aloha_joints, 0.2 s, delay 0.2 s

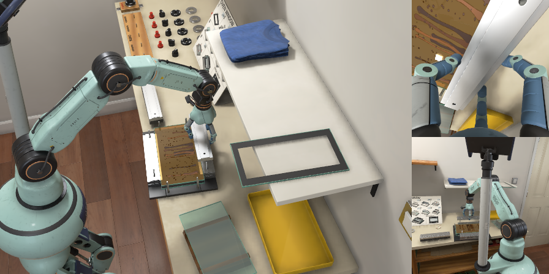R joints -13 39 79 -1 57 18, 550 135 118, -6 1 -100, 100 -8 -6, 70, tips 0 -41 149, 36 25 148, -37 26 148. Torso joints 284. Base. Camera 296 -1136 1491, 14 67 -73, 97 -24 -3
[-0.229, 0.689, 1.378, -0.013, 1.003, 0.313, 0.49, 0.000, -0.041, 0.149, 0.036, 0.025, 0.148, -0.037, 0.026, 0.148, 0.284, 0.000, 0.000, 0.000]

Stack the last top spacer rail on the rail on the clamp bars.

[-0.387, 0.658, 1.425, -0.029, 0.988, 0.459, 0.39, 0.000, -0.023, 0.146, 0.031, 0.015, 0.147, -0.032, 0.015, 0.147, 0.284, 0.000, 0.000, 0.000]
